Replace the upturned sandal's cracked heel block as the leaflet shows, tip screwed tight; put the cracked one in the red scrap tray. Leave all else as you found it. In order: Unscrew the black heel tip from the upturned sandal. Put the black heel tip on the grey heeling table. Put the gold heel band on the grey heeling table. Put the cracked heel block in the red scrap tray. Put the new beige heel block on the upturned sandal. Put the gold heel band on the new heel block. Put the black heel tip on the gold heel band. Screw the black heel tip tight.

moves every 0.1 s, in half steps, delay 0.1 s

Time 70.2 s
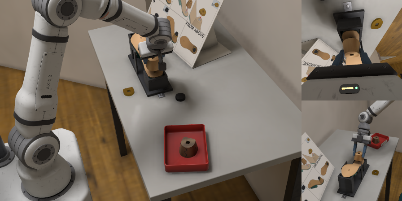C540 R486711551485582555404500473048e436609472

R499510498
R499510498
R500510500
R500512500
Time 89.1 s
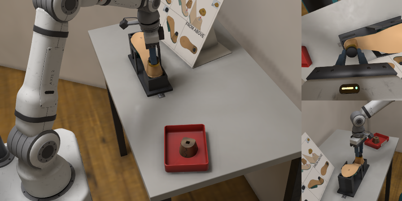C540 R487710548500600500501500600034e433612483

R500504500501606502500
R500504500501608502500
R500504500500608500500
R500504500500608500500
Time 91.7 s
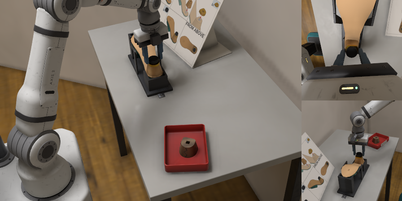C540 R487710548500600500586500552043e433612483

R500500500500390500500
R500500500500390500500
R500500500500392500500
R500500500500392500500
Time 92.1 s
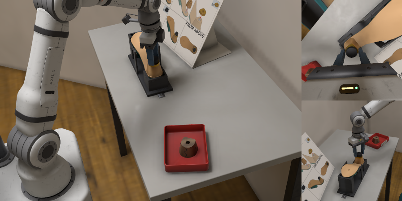C540 R487710548500600500520500598043e433612483

R499500498500390500500
R499498498500390500500
R500498500500390500500
R500500500500390500500
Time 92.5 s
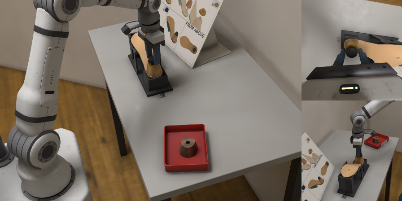C540 R487710548500600500443500582043e433612483

R500500500500390500500
R500500500500392500500
R500500500500392500500
R500500500500390500500
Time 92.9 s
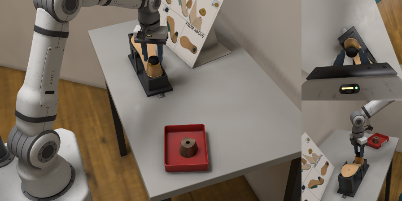C540 R487710548500600500401500515043e433612483

R500498500500390500500
R500498500502390499500
R500500500502390499500
R499500498500390500500
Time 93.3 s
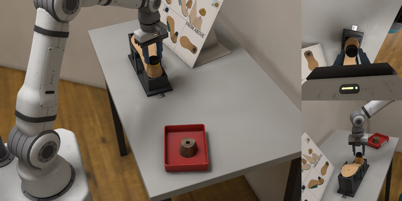C540 R487710548500600500422500438043e433612483

R500500500500416500500
R500500500500458500500
hold
hold
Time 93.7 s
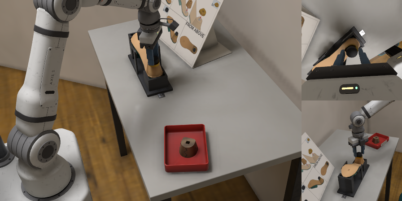C540 R487710548500600500469500405043e433612483

R498500501500502500460
R500500500500502500460
R500500500500500500460
R500498500500500500460
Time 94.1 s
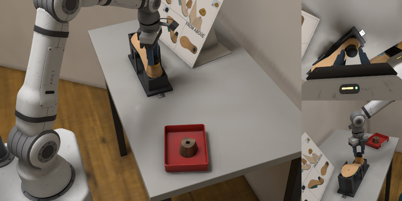C540 R487710548500600500469500405041e433612483

hold
hold
R500498500502508499500
R500500500500544500500
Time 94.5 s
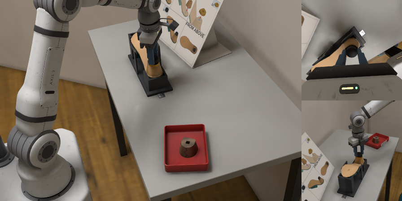C540 R487710548500600500469500405035e433612483

R500500500500586500500
R500500500500606500500
R500498500500608500500
R500498500500610500500
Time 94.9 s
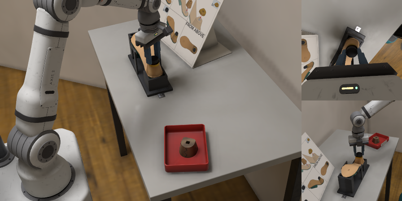C540 R487710548500600500426500433035e433612483

R500500500500610500500
R499500498500610500500
R499498498498610501500
R500498500498610501500
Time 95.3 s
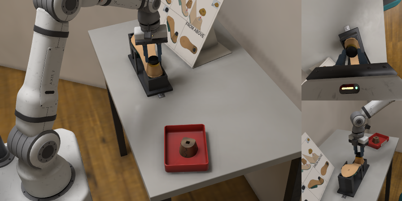C540 R487710548500600500400500508035e433612483

R500500500500610500500
R500500500500610500500
R500498500500610500500
R500498500500610500500
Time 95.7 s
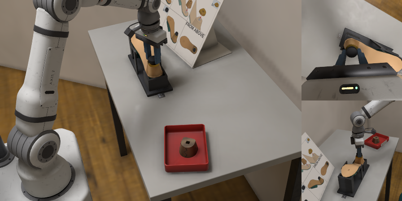C540 R487710548500600500438500578035e433612483

R500500500500608500500
R500500500500608500500
R500498500500610500500
R500498500500610500500
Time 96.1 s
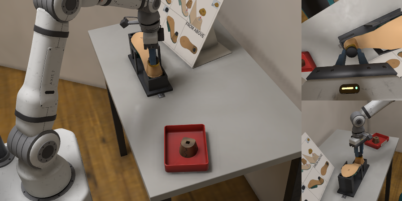C540 R487710548500600500514500599035e433612483

R500500500500610500500
R500500500500610500500
R500498500500610500500
R500498500500610500500
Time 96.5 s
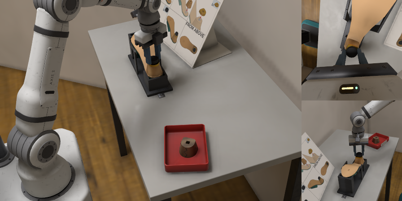C540 R487710548500600500582500557035e433612483

R500500500500610500500
R498500501500610500500
R498500501500602500500
R500498500500564500500
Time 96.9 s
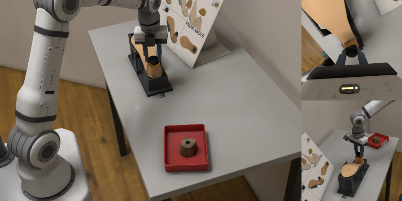C540 R487710548500600500598500479035e433612484

hold
R500498500500504500500
hold
hold
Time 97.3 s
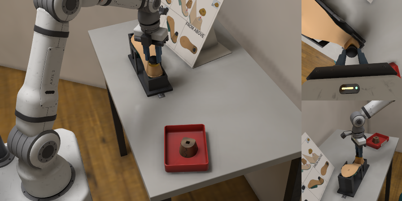C540 R487710548500600500588500453035e433612484

hold
hold
hold
R499498498
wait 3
R500498500501500502510
R500498500501500502508
hold
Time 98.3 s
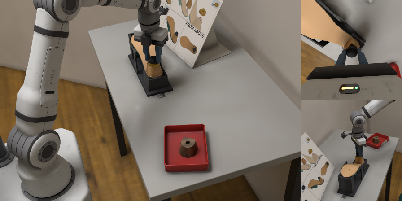C540 R487710548500600500588500453035e433612483

hold
hold
hold
R500500500500476500500
R500500500500432500500
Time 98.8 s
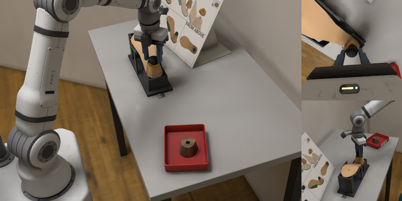C540 R487710548500600500588501453043e433612483

R500500500502402499500
R500500500502392499500
R499498498500390500500
R500498500500390500500
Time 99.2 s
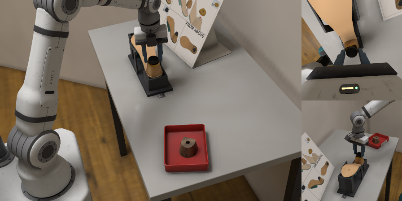C540 R487710548500600501599500513043e433612483

R500500500500390500500
R500500500500390500500
R500500500500390500500
R500500500500390500500
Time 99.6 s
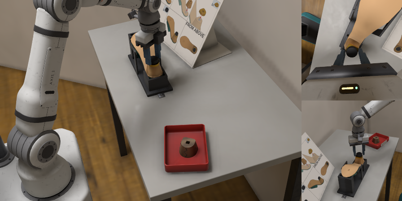C540 R487710548500600500558500582043e433612483

R500500500500392500500
R500500500500392500500
R500498500500390500500
R499498498500390500500
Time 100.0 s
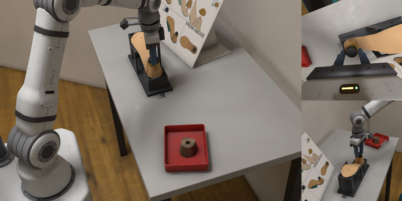C540 R487710548500600500480500598043e433612483

R500500500502390499500
R500500500502390499500
R500500500500392500500
R500500500500392500500
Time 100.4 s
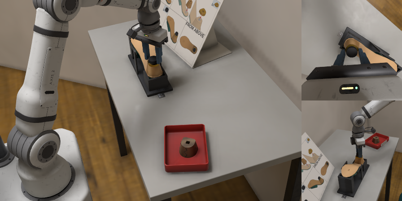C540 R487710548500600500415500553043e433612483

R500500500500390500500
R499498498500390500500
R500498500500390500500
R500500500500390500500
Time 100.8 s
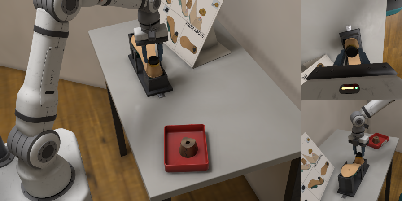C540 R487710548500600500403500474043e433612483

R500500500500390500500
R500500500502390499500
R500500500502416499500
R500500500500460500500
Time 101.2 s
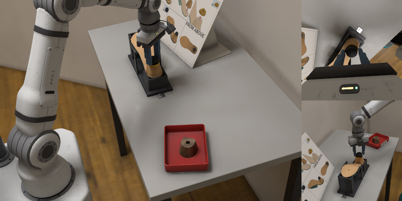C540 R487710548500600500453500412043e433612483

R500500500500490500500
hold
hold
R500498500500500500460
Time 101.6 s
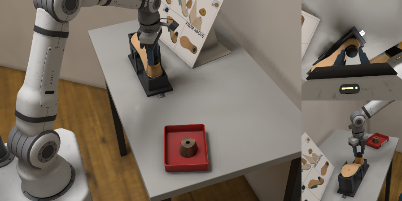C540 R487710548500600500469500405043e433612483

R500498500500500500460
R499500498500500500460
hold
R500500500500524500500
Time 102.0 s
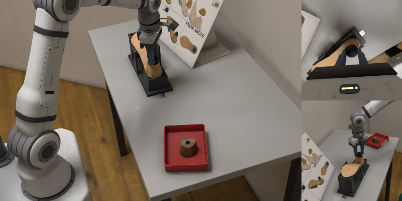C540 R487710548500600500470500405035e433612483

R500500500500568500500
R500500500500598500500
R500500500500608500500
R500500500498610501500
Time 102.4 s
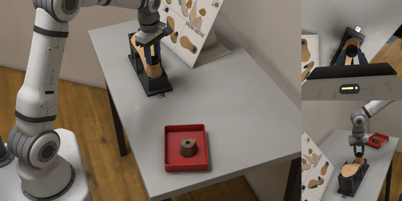C540 R487710548500600500426500433035e433612483

R500500500498610501500
R500500500500610500500
R500500500500610500500
R500500500500610500500
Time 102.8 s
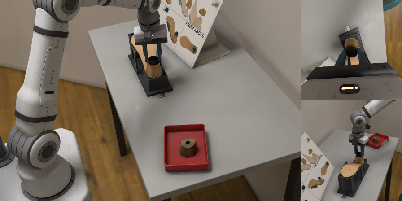C540 R487710548500600500400500508035e433612483

R500500500498610501500
R500500500500610500500
R500500500500610500500
R500500500501608502500
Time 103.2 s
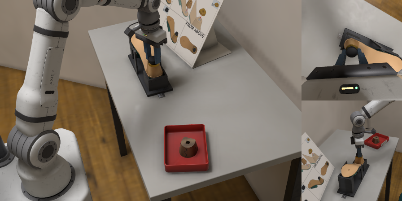C540 R487710548501600500438501578035e433612483

R500500500501608502500
R500500500500610500500
R500500500500610500500
R500500500501610502500
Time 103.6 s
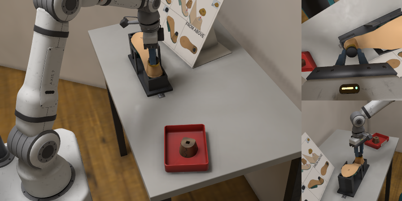C540 R487710548500600499514501599035e433612484

R500500500500610500500
R500500500500610500500
R500500500500610500500
R500500500500610500500
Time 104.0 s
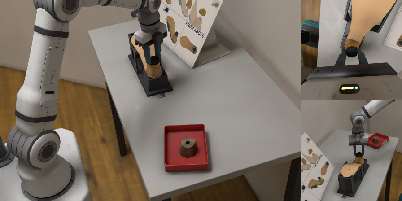C540 R487710548500600500582500557035e433612483

R500500500500610500500
R500500500500610500500
R500500500500610500500
R500500500500584500500
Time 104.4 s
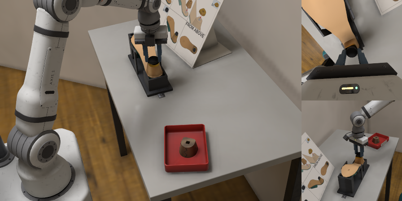C540 R487710548500600500598500479035e433612483

R500500500500542500500
hold
hold
hold
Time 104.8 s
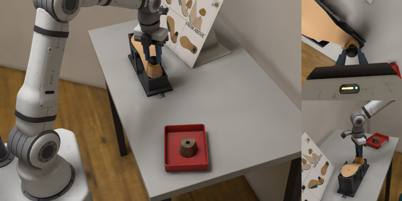C540 R487710548500600500588500453035e433612483

hold
hold
R498502501
hold
hold
R500502500500500500510
R500502500500500500508
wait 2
R500498500500492500500
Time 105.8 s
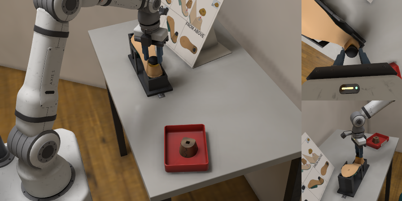C540 R487710548500600500588500453044e433612483

R500498500500454500500
R500500500500414500500
R499500498500394500500
R499500498500390500500
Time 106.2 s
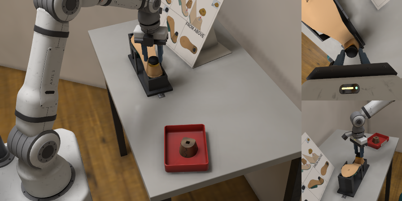C540 R487710548500600500599500483043e433612483

R500500500500390500500
R500500500500392500500
R500500500500392500500
R500498500500390500500
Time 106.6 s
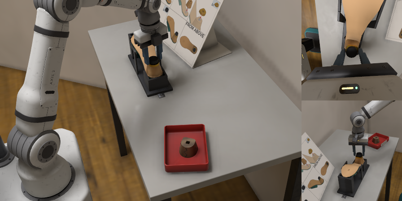C540 R487710548500600500580500560043e433612484

R500498500500390500500
R500500500500390500500
R500500500500390500500
R500500500500390500500
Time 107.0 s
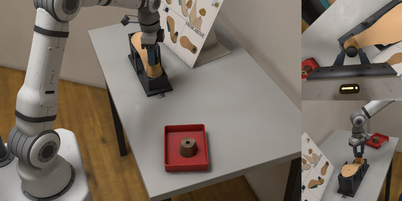C540 R487710548500600500511500599043e433612484

R500500500500392500500
R500500500500392500500
R500500500500390500500
R500500500500390500500
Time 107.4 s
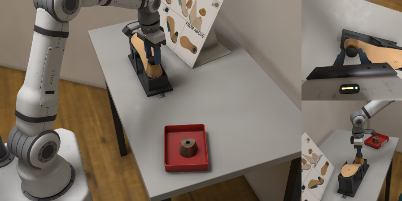C540 R487710548500600500435500576043e433612484

R499500498500390500500
R499498498500390500500
R500498500500390500500
R500500500500392500500
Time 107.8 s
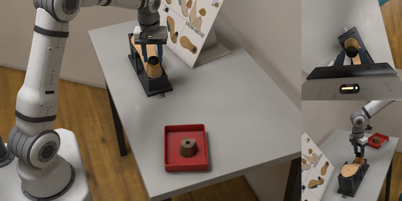C540 R487710548500600500400500504043e433612483

R500500500500392500500
R500500500500390500500
R500500500500390500500
R500500500500398500500
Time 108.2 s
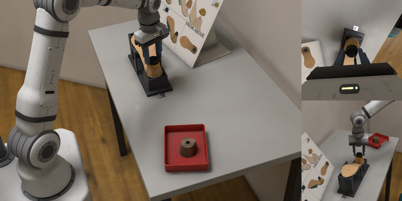C540 R487710548500600500428500430043e433612483

R500498500502436499500
R500500500502476499500
hold
R500500500
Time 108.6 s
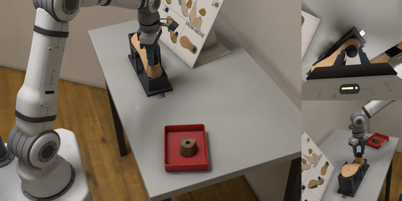C540 R487710548500600500470500405043e433612483

R500498500500502500460
R500498500500500500460
R500500500500500500460
R500500500500500500490
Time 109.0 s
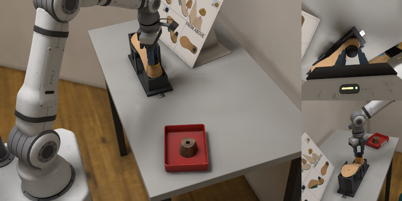C540 R487710548500600500470500405036e433612483

R500500500500508500490
R500500500500546500490
R500500500500586500500
R500500500500606500500
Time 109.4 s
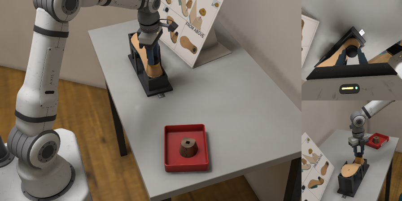C540 R487710548500600500457500410035e433612483

R500500500500608500500
R500500500500610500500
R500500500500610500500
R500500500501610502500
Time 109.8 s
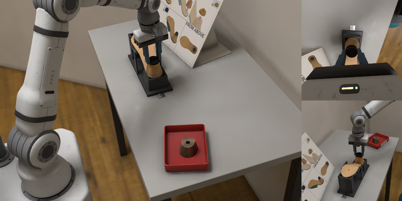C540 R487710548501600500405501468035e433612483

R500500500501610502500
R500500500500610500500
R500500500498610501500
R500500500501610502500
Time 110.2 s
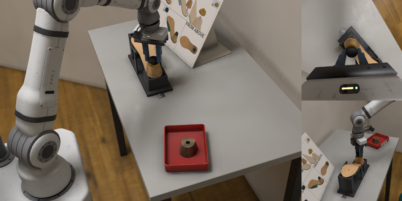C540 R487710548501600500412501547035e433612483

R500500500501610502500
R500500500500608500500
R500500500500608500500
R498500501501610502500
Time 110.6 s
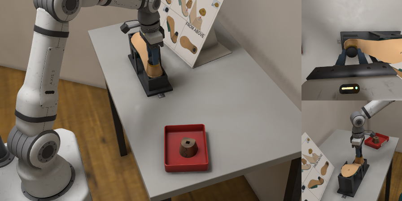C540 R487710548500600499474501596035e433612484

R500500500501610502500
R500500500500610500500
R500500500500610500500
R500500500500610500500
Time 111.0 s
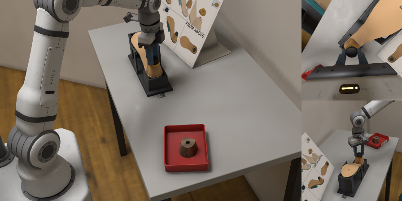C540 R487710548500600500552500585035e433612484

R500500500500610500500
R500500500500610500500
R500500500500610500500
R500500500500610500500
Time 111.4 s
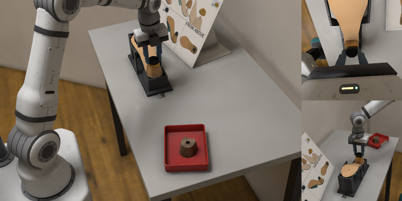C540 R487710548500600500598500520035e433612483

R500500500500602500500
R500500500500564500500
hold
R500500500500504500500
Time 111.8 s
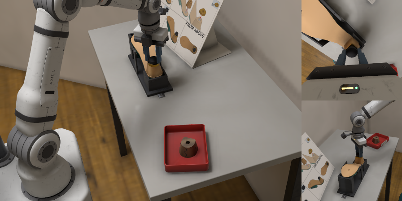C540 R487710548500600500589500454035e433612483

hold
hold
R500500500500500500510
R500500500500500500508
hold
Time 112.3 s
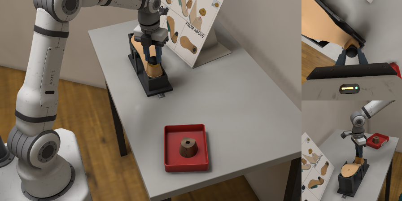C540 R487710548500600500588500453035e433612483

hold
R500500500500492500500
R499500498500454500500
R500500500500412500500
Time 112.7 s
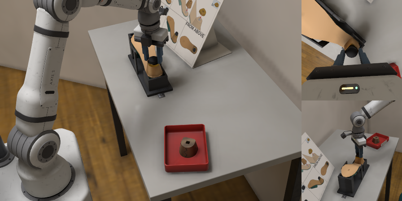C540 R487710548500600500589500454043e433612483

R500500500500392500500
R500500500500388500500
R500500500500388500500
R500498500500388500500
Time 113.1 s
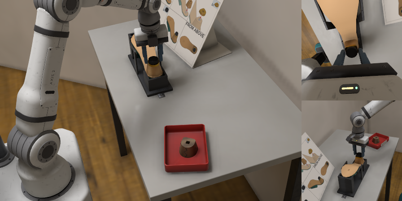C540 R487711548500600500597500525043e433612484

R500498500500388500500
R499500498500388500500
R499500498500388500500
R498500501500388500500
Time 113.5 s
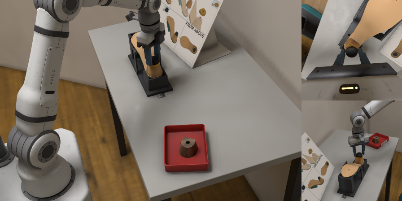C540 R487710548500600500546500589043e433612484

R500500500500388500500
R500500500500388500500
R500500500500388500500
R500498500500388500500
